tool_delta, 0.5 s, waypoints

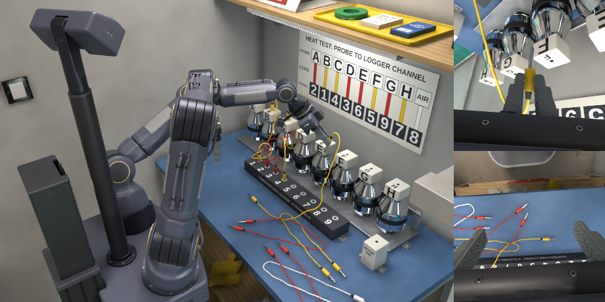R -95 684 1092, 0 100 0, -55 0 83, 110. L 302 742 1214, 62 77 -15, 23 0 97, 13. Base. Camera 1030, -3 54 84, 100 5 0

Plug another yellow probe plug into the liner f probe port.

R500500500500500500500 L460535542487473488487 B500500500
